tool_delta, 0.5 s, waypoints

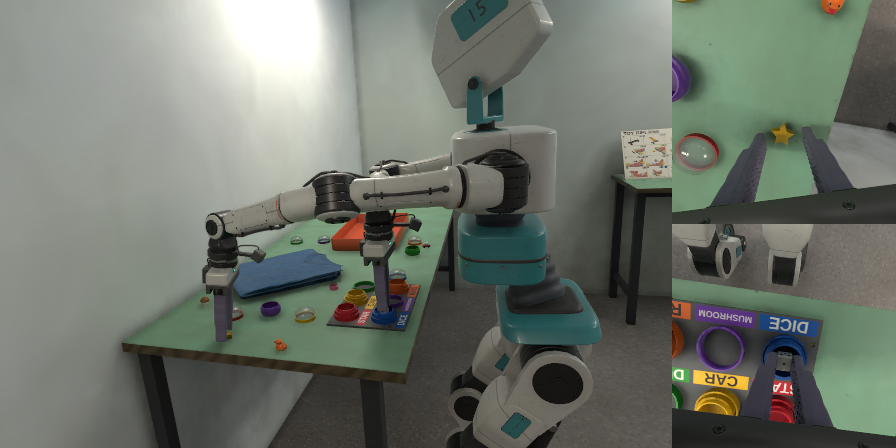R 76 439 959, 0 100 0, -32 0 -95, 19. L -308 462 933, -14 99 0, 1 0 -100, 47. Base. Camera 485, -2 24 97, 100 9 0

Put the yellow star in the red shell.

R500500501500500500515 L500500503500500500475 B500500500
